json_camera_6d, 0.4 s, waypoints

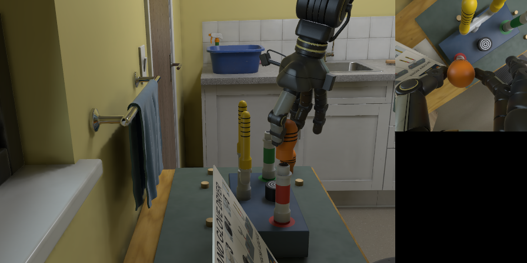R 194 0 914, -16 88 44, 64 -25 73, 45, tips 0 -36 175, 30 95 176, 0 32 178, -30 95 176. Camera 577, -3 -96 -29
{"arm": {"position": [0.194, 0.000, 0.914], "rotation": [-0.753, -0.396, 0.525, 0.638, -0.248, 0.729], "gripper": 0.045, "thumb": [0.000, -0.036, 0.175], "index": [0.030, 0.095, 0.176], "middle": [0.000, 0.032, 0.178], "ring": [-0.030, 0.095, 0.176]}}

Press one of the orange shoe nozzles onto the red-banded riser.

{"arm": {"position": [0.193, 0.013, 0.920], "rotation": [-0.753, -0.396, 0.525, 0.638, -0.247, 0.729], "gripper": 0.030, "thumb": [0.000, -0.005, 0.164], "index": [0.030, 0.095, 0.176], "middle": [0.000, -0.013, 0.158], "ring": [-0.030, 0.095, 0.175]}}
